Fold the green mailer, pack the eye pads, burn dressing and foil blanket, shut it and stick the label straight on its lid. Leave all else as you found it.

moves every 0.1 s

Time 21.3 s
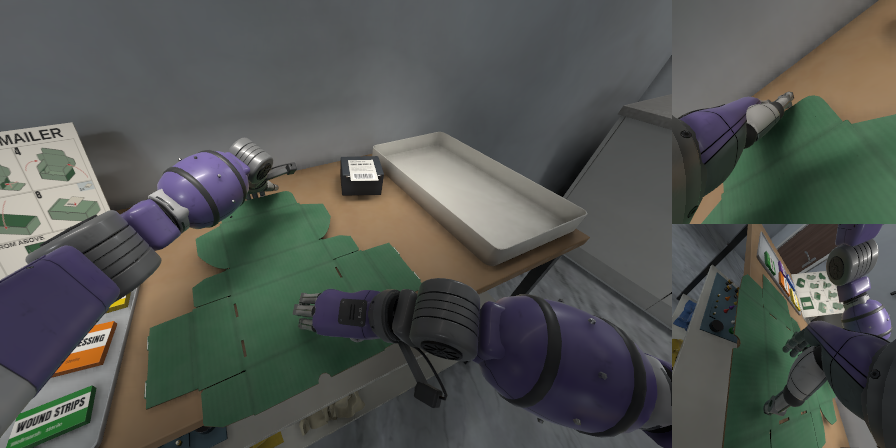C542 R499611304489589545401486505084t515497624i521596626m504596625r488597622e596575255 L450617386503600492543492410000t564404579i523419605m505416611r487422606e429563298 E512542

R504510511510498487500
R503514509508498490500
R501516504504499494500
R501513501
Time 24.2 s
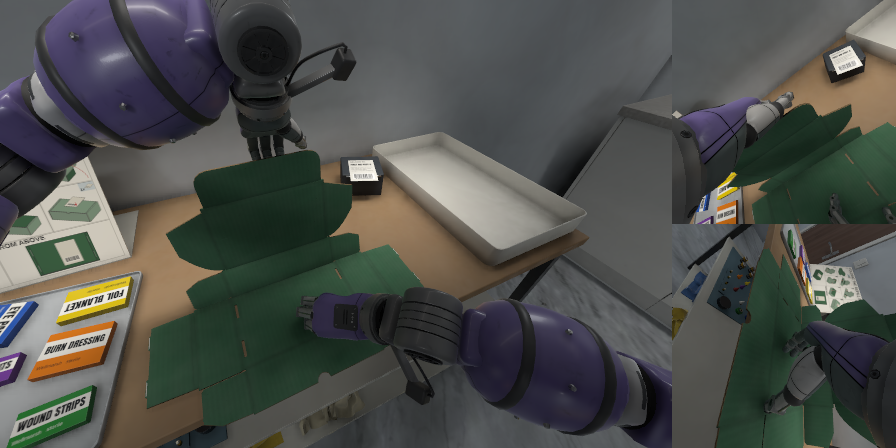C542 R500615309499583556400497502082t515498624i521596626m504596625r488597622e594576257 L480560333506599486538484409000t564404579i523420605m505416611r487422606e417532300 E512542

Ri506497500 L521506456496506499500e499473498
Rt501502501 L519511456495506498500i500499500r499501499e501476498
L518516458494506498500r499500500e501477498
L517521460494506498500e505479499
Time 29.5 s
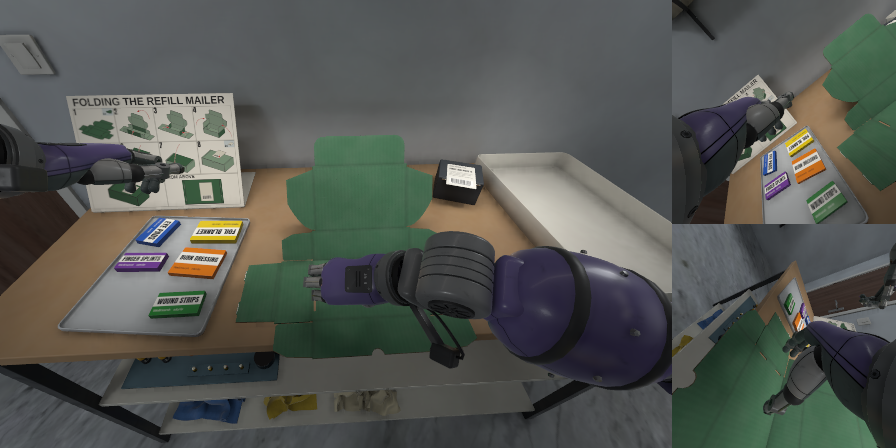C542 R504598312501584555400500502083t515497624i521596625m504596625r488597622e598565261 L430562320502598518492518402000t564404579i523420604m505416611r487422605e375535239 E512542

B493492533
B497496515
hold
hold
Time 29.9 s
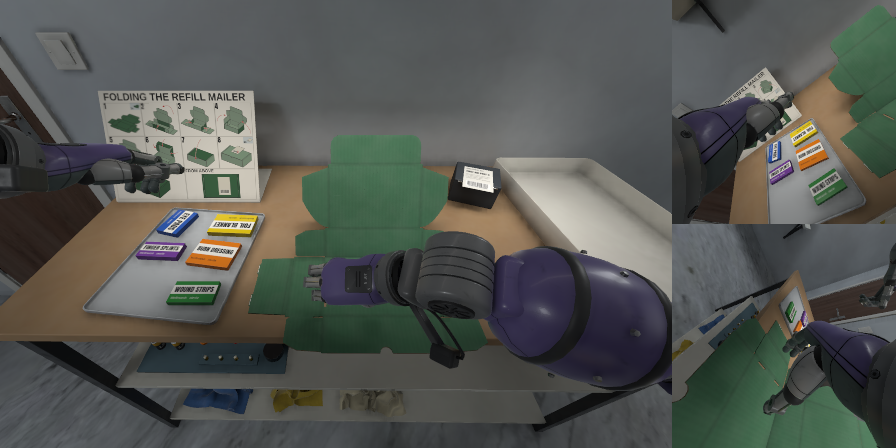C542 R504598312501584555400500502083t515497624i521596625m504596625r488597622e597565262 L430562320502598517492517402000t564404579i523420604m505416611r487422605e374535235 E512542

hold
hold
hold
hold
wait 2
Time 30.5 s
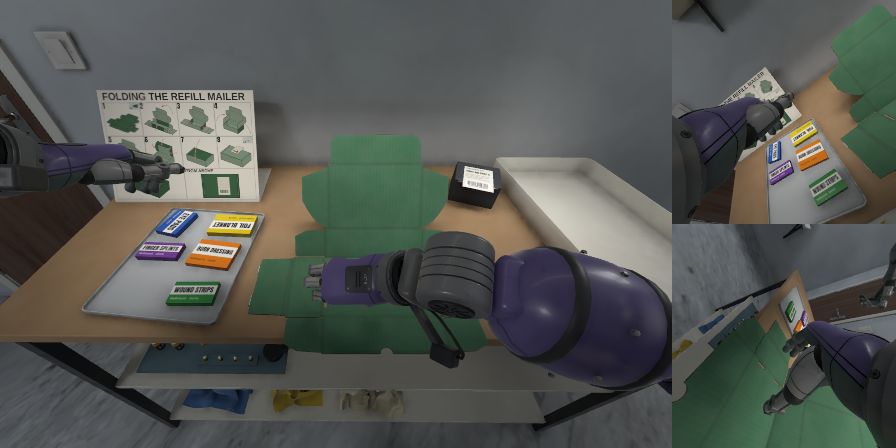C542 R504598312501584555400500502083t515497624i521596625m504596625r488597622e597565262 L430562320502598517492517402000t564404579i523420604m505416611r487422605e375535235 E512542

Rt499498500i498503500m500489498r500495500
Rt499495500i496506500m500468488r500475495
Rt500492499i495508499m501452466r501451476
Rt500493499i495507499m502462457r502451452
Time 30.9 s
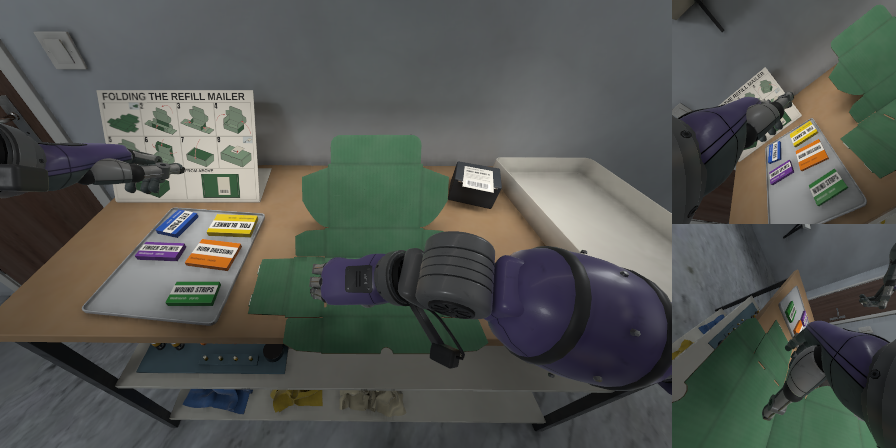C542 R504598312501584555400500502073t515491624i517603625m505554603r487558608e597565262 L430562320502598517492517402000t564404579i523420604m505416611r487422605e375535235 E512542

Rm502480463r503472454
Rr502491469
Rt500499500m500499493
Rt500499500i500501500m500499497r500499495
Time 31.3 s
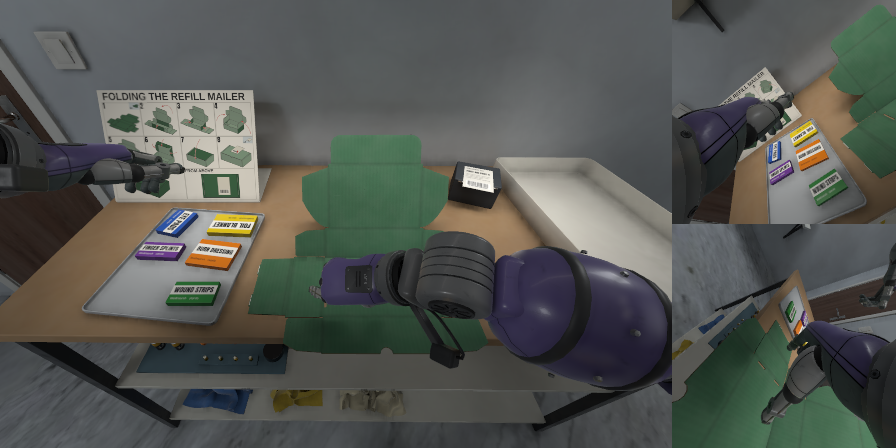C542 R504598312501584555400500502071t515488623i515605624m506544576r490540568e597565262 L430562320502598517492517402000t564404579i523420604m505416611r487422605e375535235 E512542

hold
Lt505506504i500498505m500499500
Lt512531520i499492514m500496504r500498503
Lt501563538i499482519m500490509r500489511
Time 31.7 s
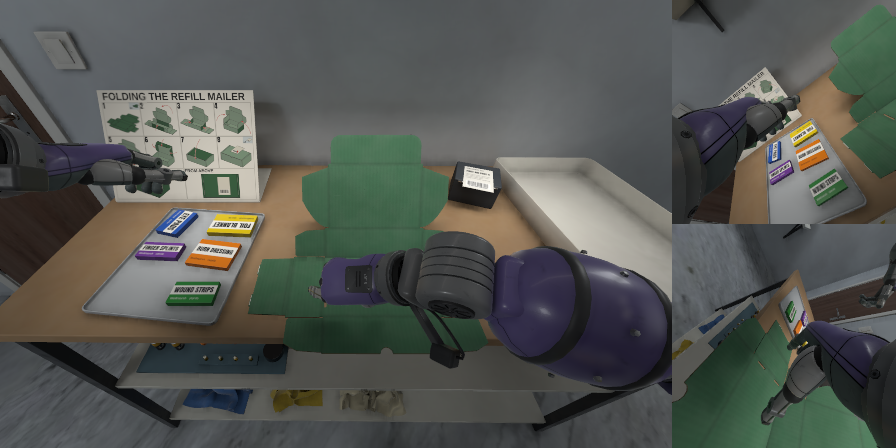C542 R504598312501584555400500502071t515488623i515606624m506543574r490540566e597565262 L430562320502598517492517402000t573420591i523414615m505413614r487420607e375535235 E512542

Lt467586541i499476513m499483512r501483514
Lt447579526i499486506m499483509r501479512
Lt450552508i499498501r501482505
Lt475526497i499500500
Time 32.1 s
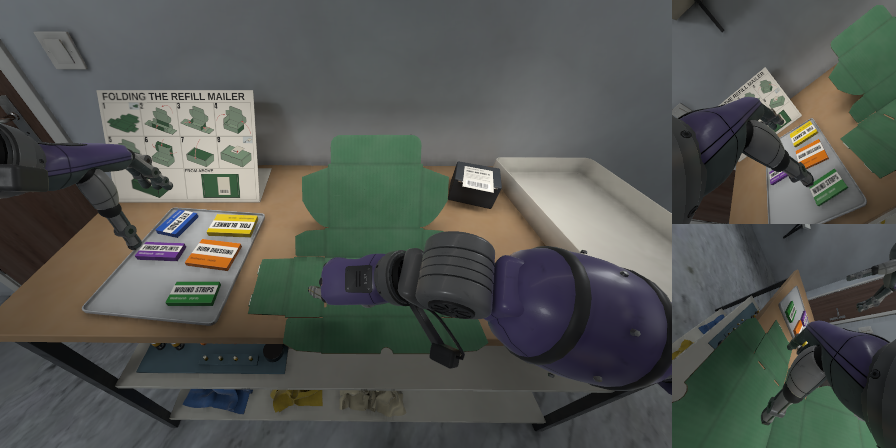C542 R504598312501584555400500502071t515488623i515606624m506543574r490540566e597565262 L430562320502598517492517402096t523507625i521396625m504395625r488395621e375535235 E512542

Lt488510498m500498501
Lt494503499r500499500
Re499504499
Re495516495 Lt498500500
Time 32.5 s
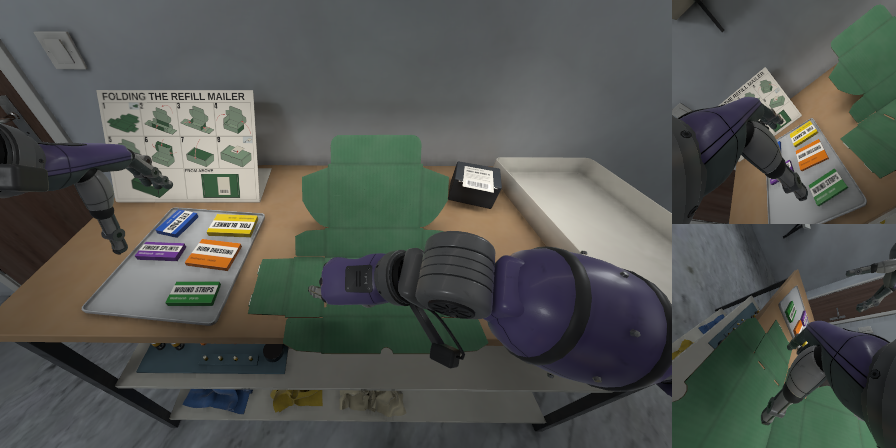C542 R504598312501584555400500502071t515488623i515606624m506543574r490540566e597565262 L430562320502598517492517402096t515512623i521394624m504393625r488393621e375535235 E512542

Re490527490
Re486532487
Re484531487
Re482531487
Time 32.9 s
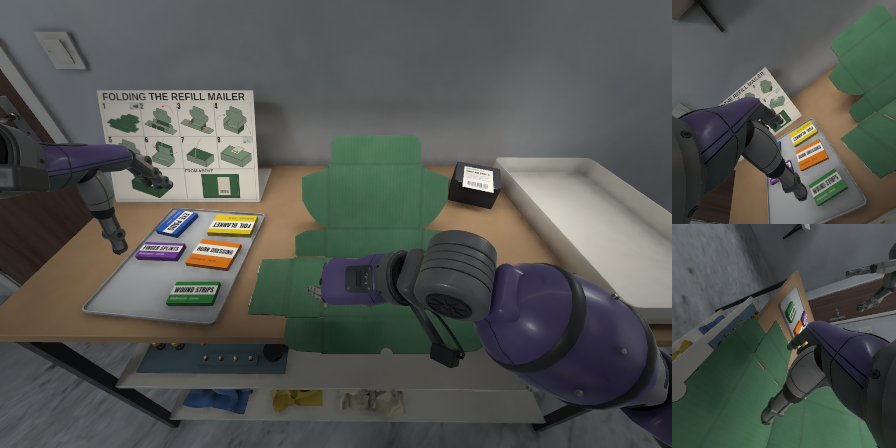C542 R504598312501584554400500502071t515488623i515606624m506543574r490540566e592577257 L430562320502598517492517402096t515512623i521394624m504393625r488393621e375535236 E512542

Re479531487
Re481525489
hold
hold
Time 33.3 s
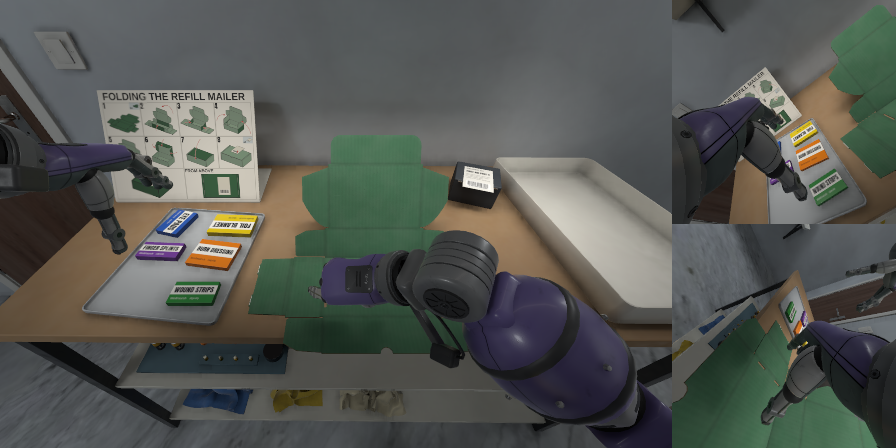C542 R504598312501584554400500502071t515488623i515606624m506543574r490540566e585587253 L430562320502598517492517402096t515512623i521394624m504393625r488393621e375535236 E512542

hold
E497500
E481500
E457500
E438500
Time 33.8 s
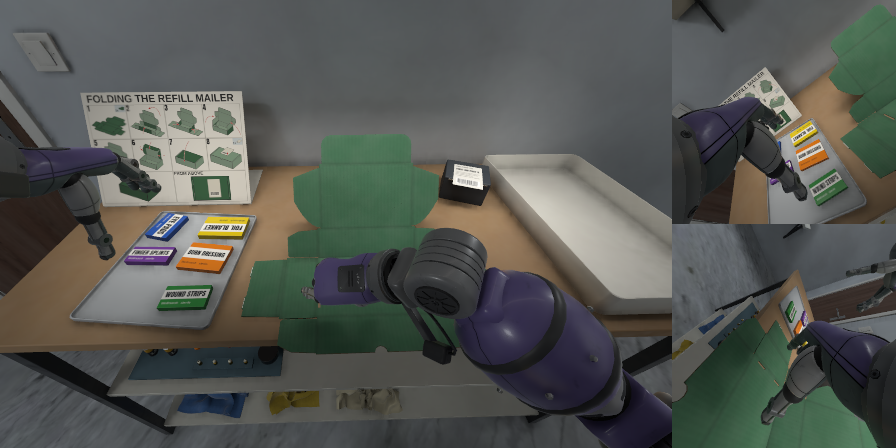C542 R499598312498584554400500496071t515488623i515606624m506543574r490540566e584587258 L425562315501598517498517402096t515512623i521394624m504393625r488393621e374535228 E509542

E438500
E457500
hold
hold
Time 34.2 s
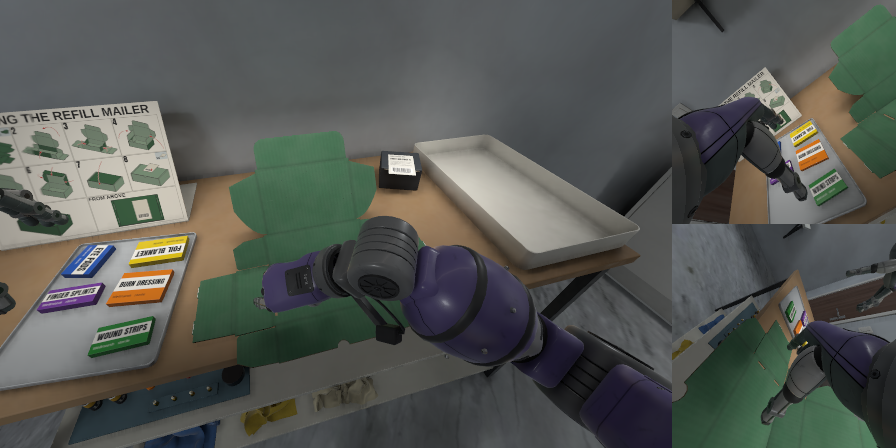C542 R481598309487584553403500475071t515488623i515606624m506543574r490540566e575587275 L408562298497598517519517403096t515512623i521394624m504393625r488393621e377535201 E496542

hold
hold
hold
hold
R518500504496505503500t500504501i500491502 L512507505499508501500
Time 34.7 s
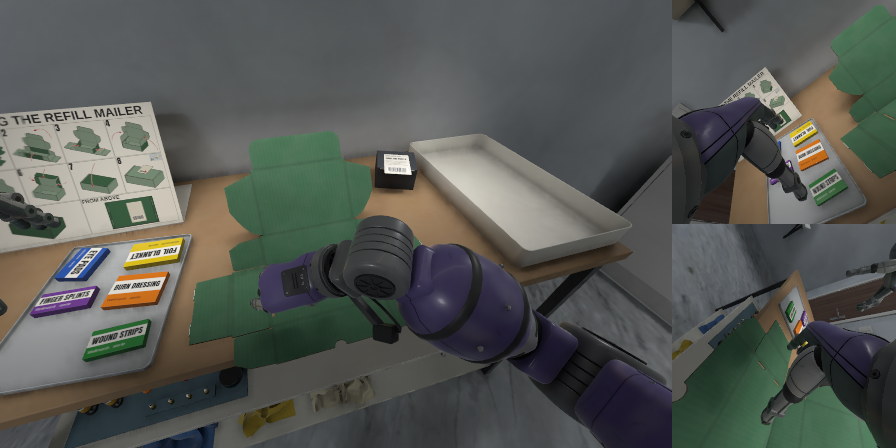C542 R481598309486584552403499475071t515488623i515605624m506543574r490540566e575587275 L407562297497598517519517403096t515512623i521394624m504393625r488393621e377535200 E496542

R536500508492511507500t500509502i500486502 L524515510499516502500
R545501510490513509500t500514501i500484498 L530519513499519502500
R545502510489513509500t500513499i500488493 L530519513499519502500
R544501509489513508500t500510495i500489486 L529518513499519502500
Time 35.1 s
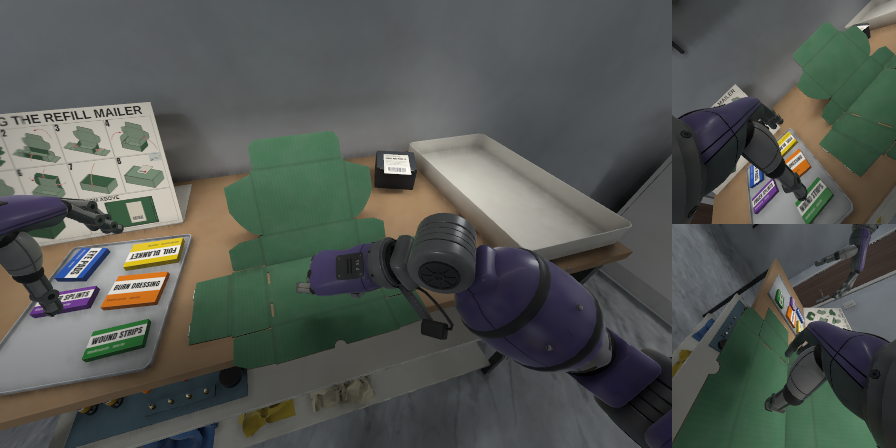C542 R499599313484589542401485495046t515503624i515586621m506543574r490540566e589585267 L419570302498599516491516402096t515512623i521394624m504393626r488393621e375533207 E496542

R544501510490513508500t500509489i501491485 L529518513499520502500
R544501510490513508500t500511484i500497493 L529518512499519502500
R544502510490514508500t500508490i500500498e529488473 L529519512498519502500
R546502510490514509500t500506498i501495497m500500499r500500499e526486473 L530519513498520501500
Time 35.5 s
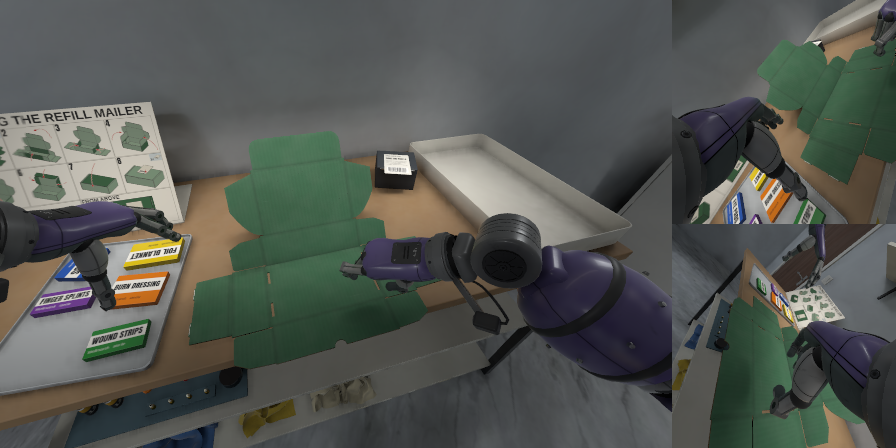C542 R517599317481593532405475516032t515515610i515580610m506543574r490540566e603580256 L432577307499599514464512408096t515512623i521394624m504393626r488393621e375533219 E496542

R545502510490513509500t500500499i501498497m500501500r500501500 L530518513499520501500
R545501510490513508500t500502499i500498500r500501500 L530518513499519502500
R543502509490513508500t501500496i500502500m500500501r500500501 L530518513499519502500
R537505505490514509500 L530519513499520502500e509498537
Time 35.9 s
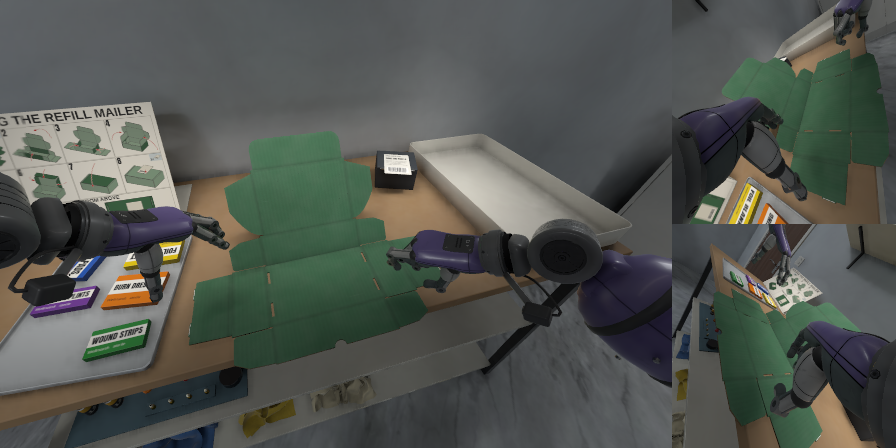C542 R535600321474594523414467538029t516516608i516577608m506544574r490541566e613573246 L444585313500599512439509421096t515512623i521394624m504393626r488393621e377533233 E496542

R525509499492514509500t500500498 L529518512499519502500e510498535
R499514487496512507500 L529517513499519502500
R474518476499509505500 L530519512499519502500
R460520471502507505500 L529518513499519502500
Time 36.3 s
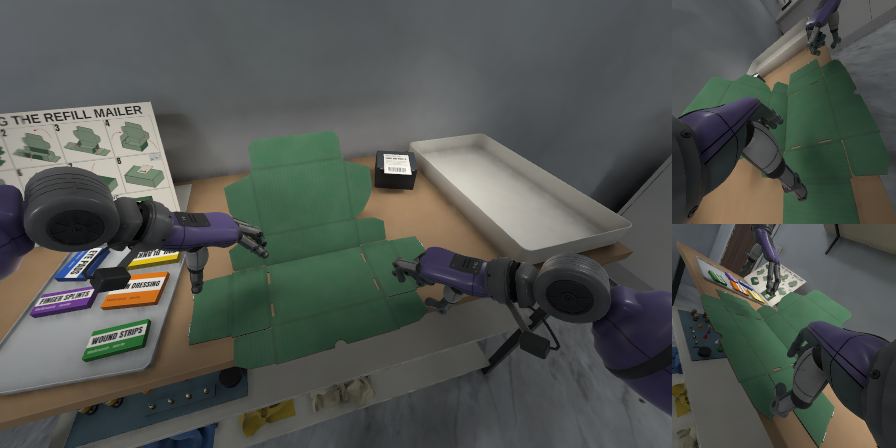C542 R533606314469592522424462553029t516516607i516578608m506543575r490540566e616573237 L456593318500600510419506441096t515512623i521394624m504393626r488393621e382533249 E496542

R456519471503507505500e474541475 L529519513498520502500
R456519471503506504500e464548469 L530520514499520501500
R460517473503506503500e460544468 L528523514499518501500
R475511483502504502500e474526478 L520532517499514501500
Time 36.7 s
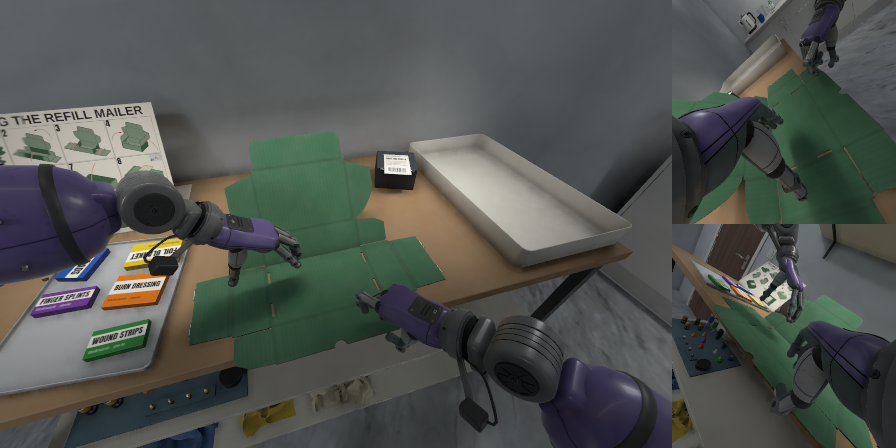C542 R517613304466590528431456557029t516516607i516578608m506543575r490540566e603590226 L467600323501600508408503462096t515512623i521394624m504393626r488393621e391537263 E496542

Re489511490 L512540518500511501500
L505529513
hold
hold
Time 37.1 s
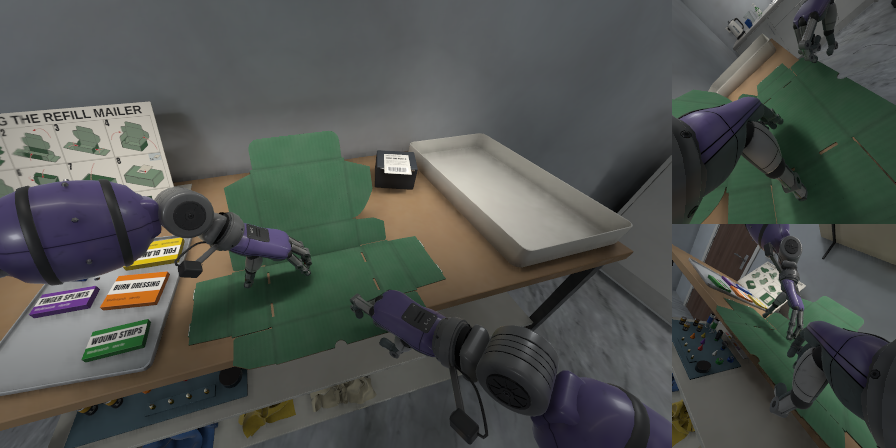C542 R515613302465589529432455558029t516516607i516578608m506543575r490540566e600593223 L470611328500600507404503471096t515512623i521394624m504393626r488393621e397543270 E496542

hold
R500512501 L500507500500500501500
R499522504 L500514500
R497522509 L500516499
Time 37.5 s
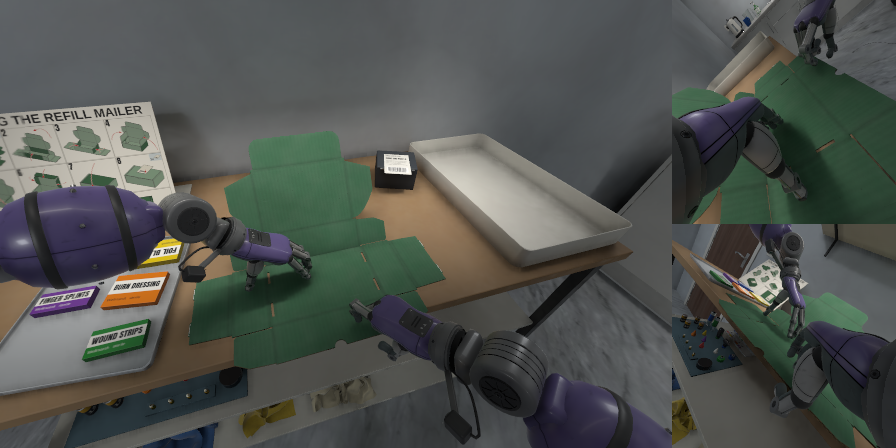C542 R514619303465589529432455558029t516516607i516578608m506543575r490540566e599593223 L470615328500600507404502471096t515512623i521394624m504393626r488393621e397544270 E496542

R496514514 L499514500
R495506517 L500512500
R495500517 L499514500
R497489513500500499500 L499514499
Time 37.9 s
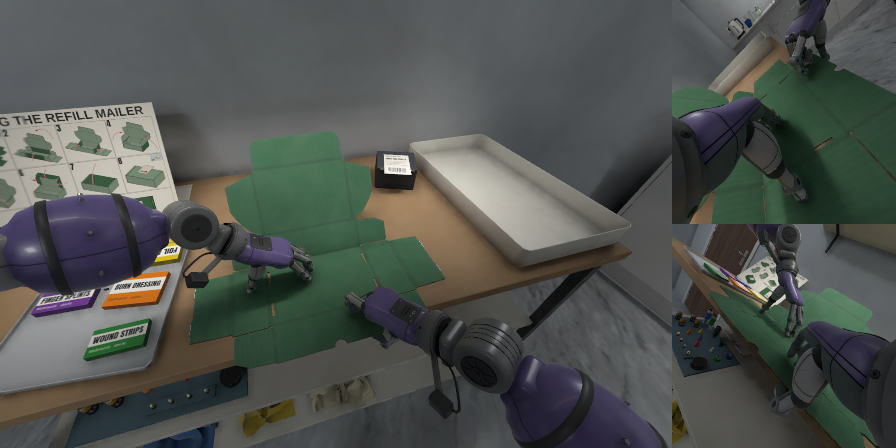C542 R512621310465589529432455558029t516516607i516578608m506543575r490540566e597595229 L471617329501600509404504471096t515515622i521394624m505395625r488393621e398546271 E496542

R498478508499500498500 L498514499t500497501
R498472509498500498500
R496472513498500498500 Lt500496501
R495474518 Lt500495502
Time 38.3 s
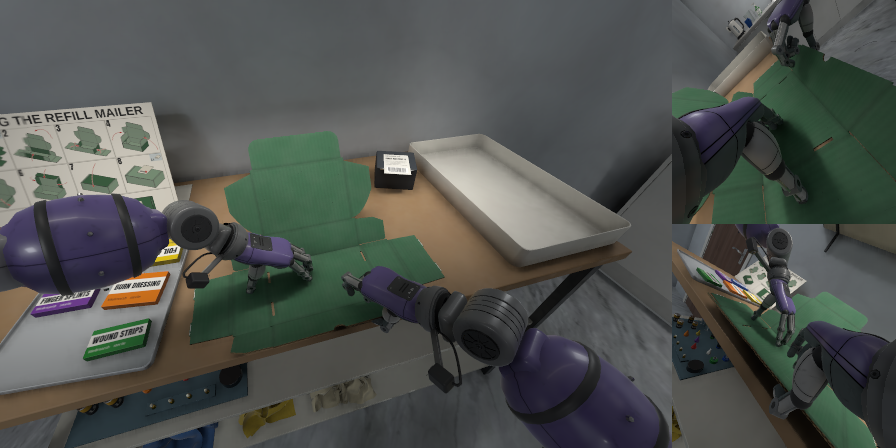C542 R511611314468591527431458559031t516514608i516578608m506543575r490540566e595596235 L471617329501600509404503471096t515515622i521394624m504395625r488393621e398546271 E496542

R493478522498500498500t500502498 Lm500498501
R492483526498500497500 Lt500494502
R491489528497500497500t499503498 Lt500494502m500497501
R491496529497500497500 Lt500493502
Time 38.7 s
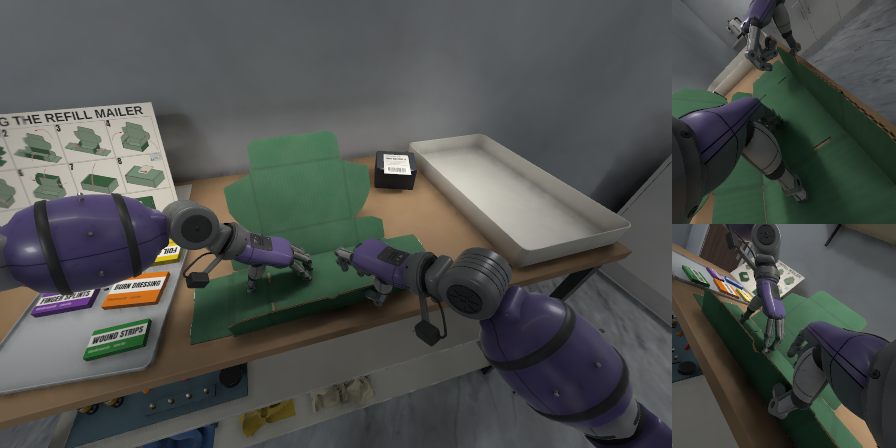C542 R508605323471592524430462560031t517515608i516578608m506543575r490540566e590596248 L470617329500600509404503471096t515514622i521394624m503394625r488393621e398546271 E496542

R491501529497500496500t498503498
R492507527497500495500t498503498 Lt500493502
R493509524497500496500t498503498 Lm502498501
R496507516498500498500 Lm502498502
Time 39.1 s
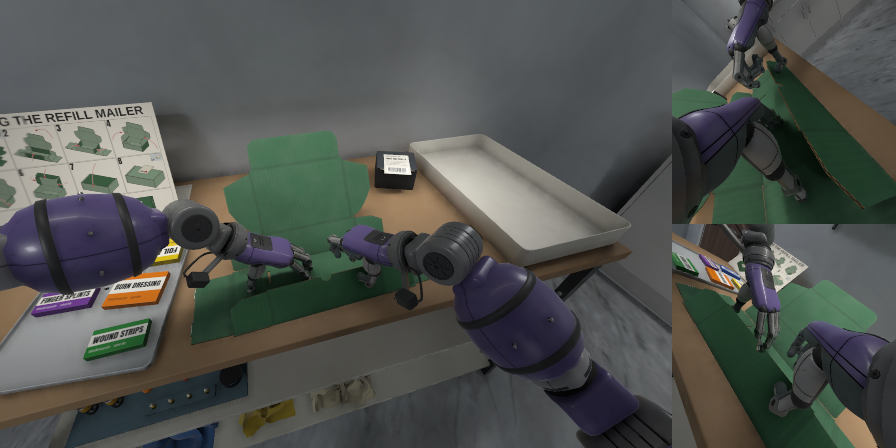C542 R506607332476595521428468561028t517517606i516578608m506543575r490540566e584595258 L470617329500600509404503471096t515514622i521394624m503394625r488393621e398546271 E496542

R498504508t498501499 Lt500493502m503498502
Rt498500499 Lt500492502
hold
Rt498499499
R501502500
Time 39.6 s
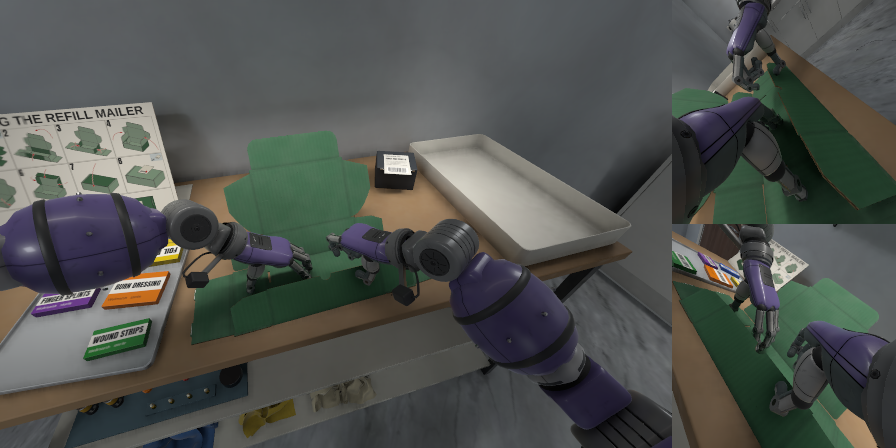C542 R505608333476595521428469561028t516518606i516578608m506543575r490540566e583595260 L470616330500600509405503470096t515513623i521394624m503393626r488393621e398546271 E496542

R505497488502500502500 Lt500492502
R509490475504500505500t499498500 Lm503499500
R511480470504500505500 Lt499491502
R513472474503500504500t500497500
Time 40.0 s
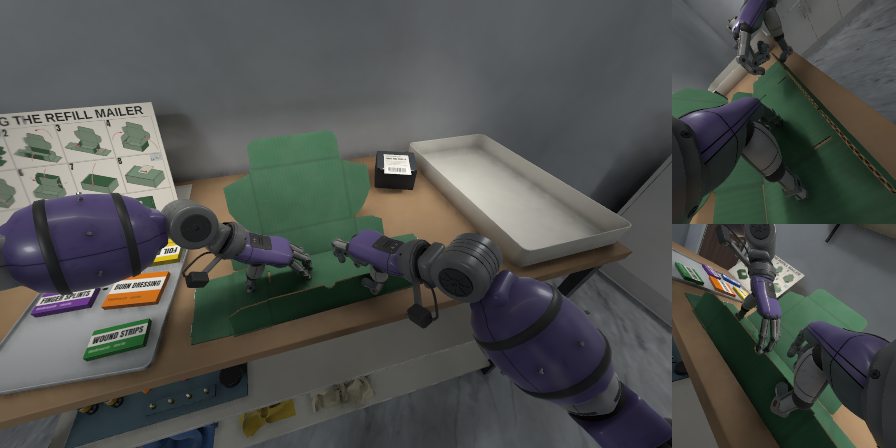C542 R508603325472593525429462560029t515517607i516578608m506543575r490540566e589595252 L470616330500600509405503470096t516513622i521394624m504393625r488393621e398546271 E496542

R526468485e526486489 Lt499490502
R536471493 Lt499491502
R528482499t501500500 Lt499492502
R511494501 Lt499494501
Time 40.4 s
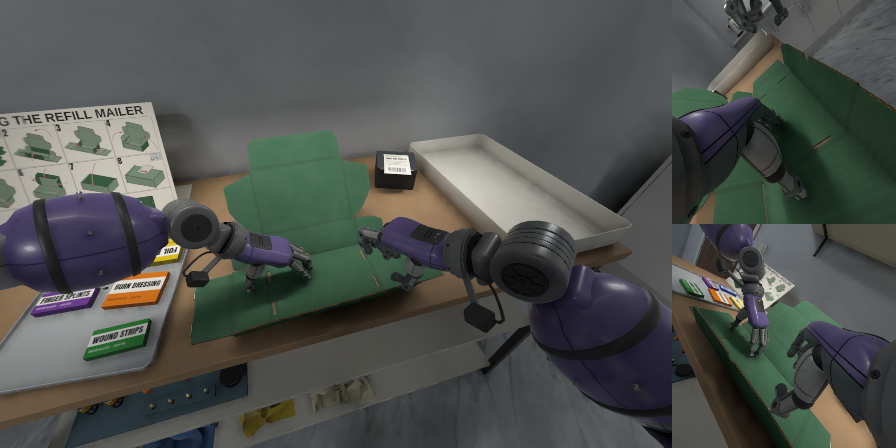C542 R519591320470592526430460559030t515516607i516578608m506543575r490540566e600588248 L470616330500600509405503470096t516513622i521394624m504393625r488393621e398546271 E496542

Lt498495501
hold
Lm502500501
Lm502501501
R501502502
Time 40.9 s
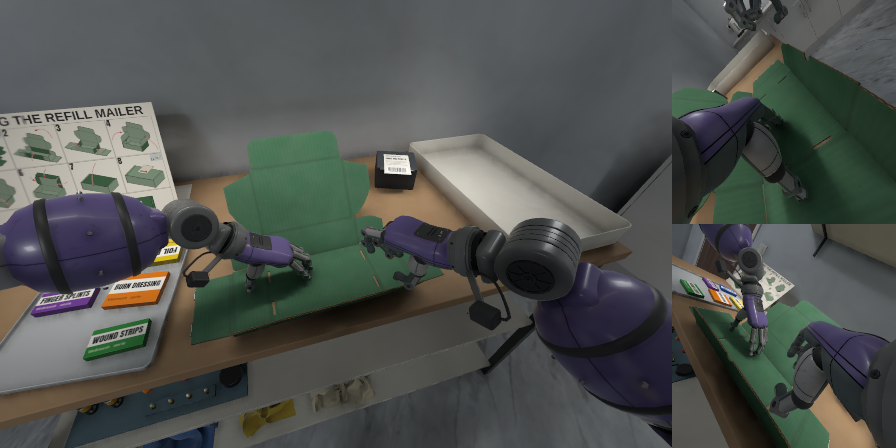C542 R520591320470592526430460559029t516516607i516578608m506543575r490540566e600588248 L470616330500600509405503470096t516513622i521394624m504393625r488393621e398546271 E496542

R501503503
Lt498494501
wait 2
Lm503501502
Lt497494501
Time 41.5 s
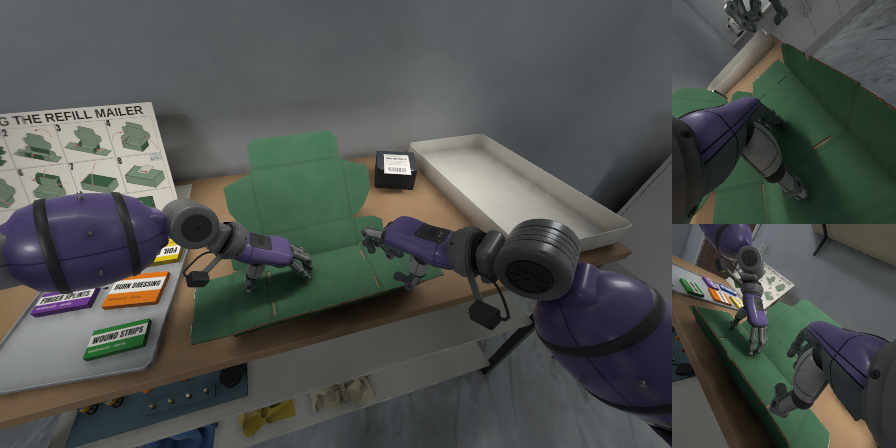C542 R520591320470592526430460559029t516516607i516578608m506543575r490540566e600588248 L470616330500600509405502470096t516513622i521394624m504393625r488393621e398546271 E496542

Lm503502502
R503502504500496499500 L500511497t499486503i500505501m501506500r500506500
R510505508499490497500 L500503498t499482502i500511501m500512500r500511500
R516506511499485496500 L500495498i500514501m500513500r500513500
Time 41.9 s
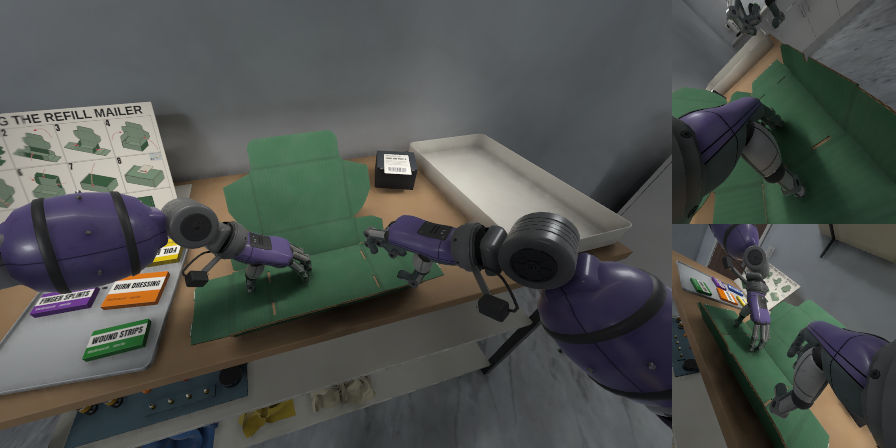C542 R522592322470593523424463553029t516516607i516578608m506543575r490540566e602585249 L470616329499600508404501471091t514506624i521402625m504399625r488401621e398546270 E496542

R519506512499483495500 L500486499t501488501i500513500m500513500r500512500e498491500
R519506512499482495500 L501474499t501494500i500505500m500505500r500506500e496486498
R518506512498482495500 L501459498500498500500i500503500m500505500r500504500e494478497
R518506512498483495500 L504456497499493500500m500505500e494477496
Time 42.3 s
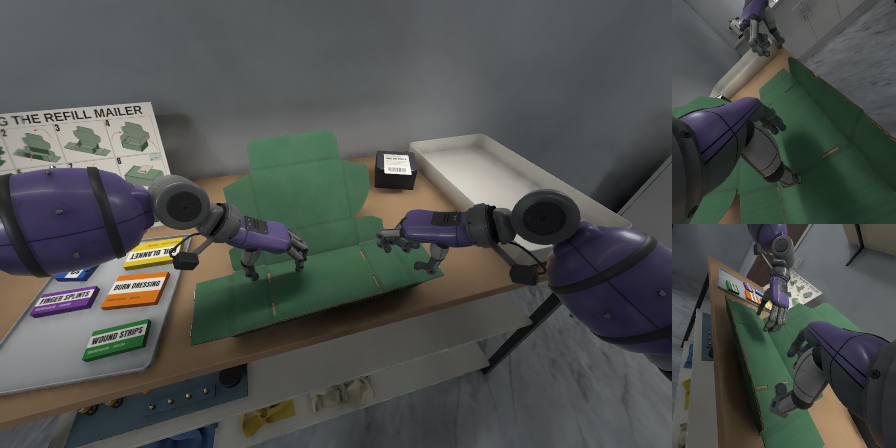C542 R530595326472595514411469533029t516516607i516578608m506543575r490540566e605579255 L470603328499600508405502469071t515495624i521410625m504408625r488410621e396540269 E496542

R518507511499483495500 L507468495498487500500e495479497
R518507511499482495500 L510481494498482499500m500502500
R518507511499482495500 L511491493498481499500
R517506511499483494500 L511494493499480500500
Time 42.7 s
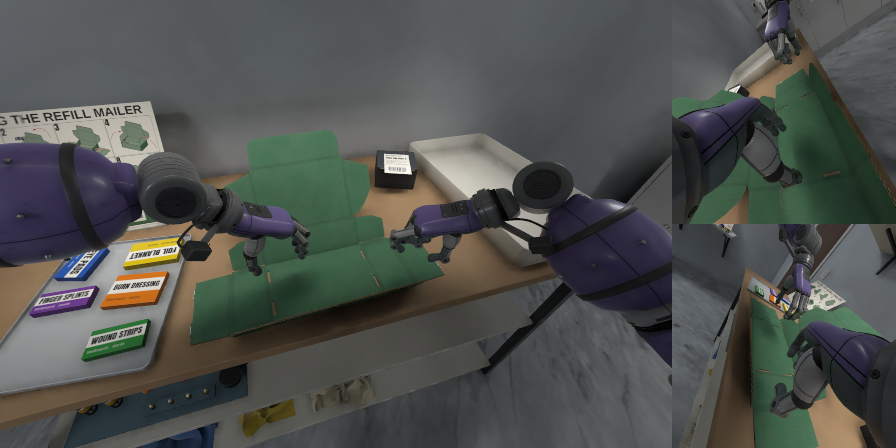C542 R538597331476597506403476509029t516516607i516578608m506543575r490540566e602576263 L474595325498600505415501447069t515495624i521411625m504411625r488411621e395533269 E496542

R518507511499483494500 L511497492498480500500
R517508512499483495500 L511499492498480499500
R518509513499482495500 L511499492498480499500
R517513516499483494500 L511500492498480500500
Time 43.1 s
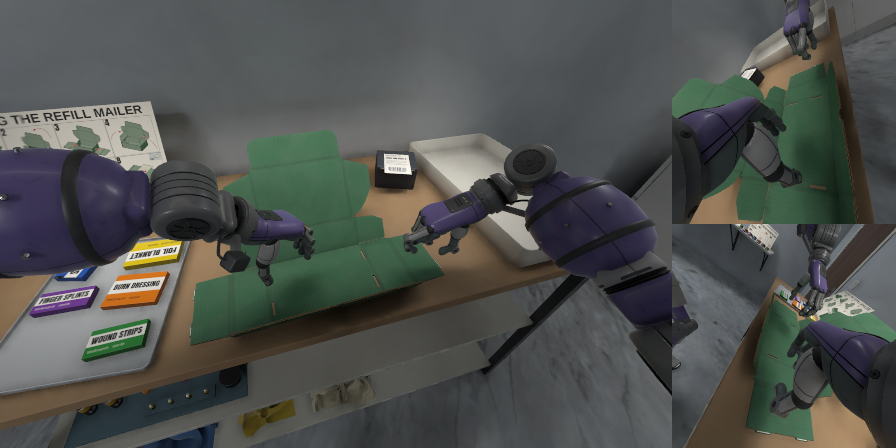C542 R545601336482598500403483484029t516516607i516578608m506543575r490540566e596572273 L479595322498600502434500425069t515495624i521411625m504411625r488411621e396533270 E496542

R516518520499484494500 L511500493498480500500
R513525525499486495500 L511500493498480500500
R507533529500492497500 L510500493498480500500e513501512
R502532526500497498500 L510501493499481500500e516501513
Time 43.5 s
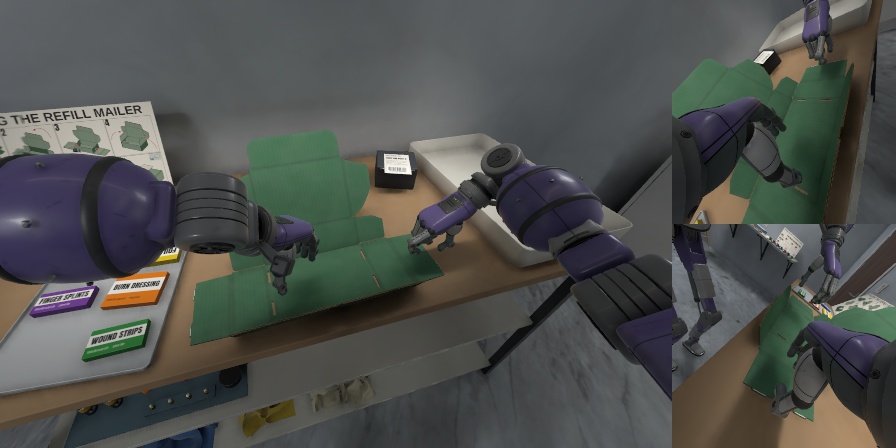C542 R550612346487599496406487469029t516516607i516578608m506543575r490540566e584567286 L483595319497600499458498409069t515495624i521411625m504411625r488411621e401534275 E496542

R500520515 L510501492499481500500e516502513
L511500492498480499500e518503514
L511500492498480499500
L511500492498480500500
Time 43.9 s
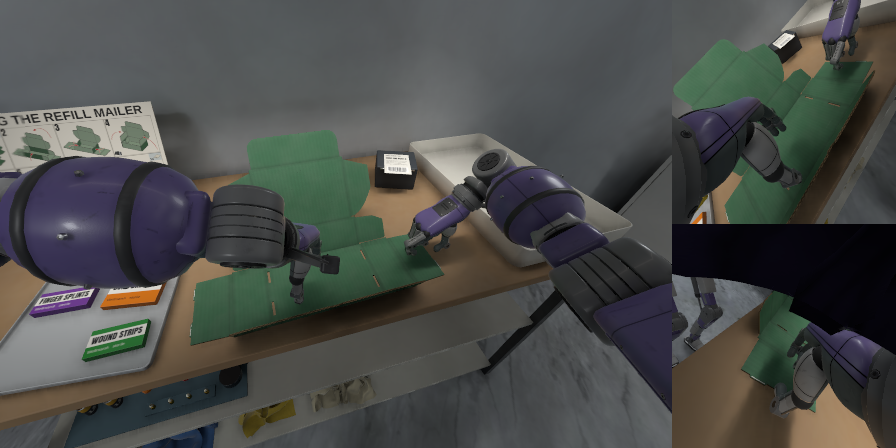C542 R550615348488599496406488469029t516516607i516578608m506543575r490540566e578565290 L487595316499600496485496401069t515495624i521411625m504411625r488411621e408535281 E496542

L510501492498480501500
L510503493498481500500
L510510493499482500500
L508520494499484500500e521513509
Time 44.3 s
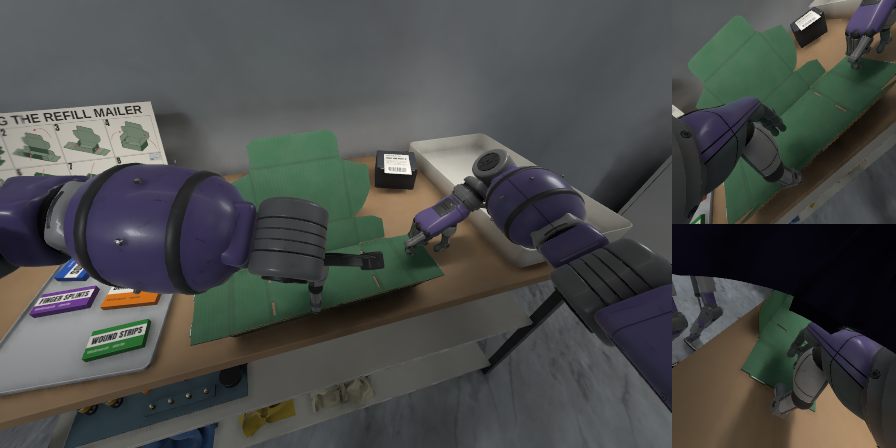C542 R550615348489599496406488469029t516516607i516578608m506543575r490540566e579565290 L492597313501600494512494401069t515495624i521411625m504411625r488411621e418538286 E496542

L504532497e514518504
L500537503e506519500
L498536507e502518498
L497524509500500500500
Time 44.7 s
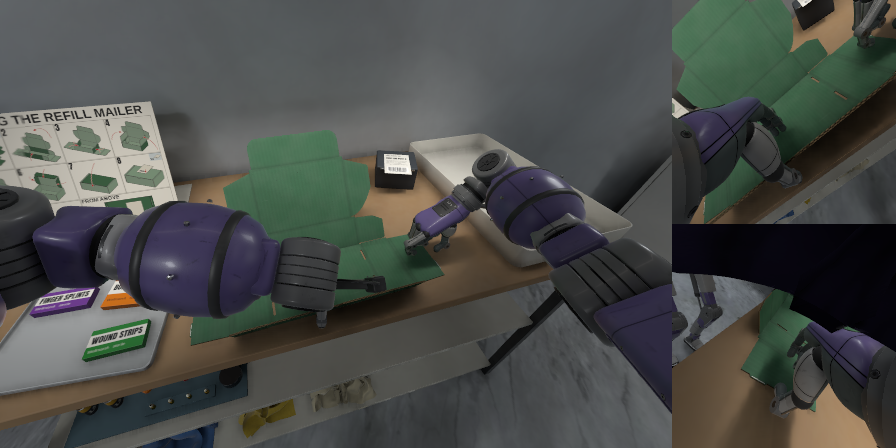C542 R550615348489599496406488469029t516516607i516578608m506543575r490540566e579565290 L492611314501600493517493402069t515495624i521411625m504411625r488411621e421546287 E496542

L498512505
hold
hold
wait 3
R499499499
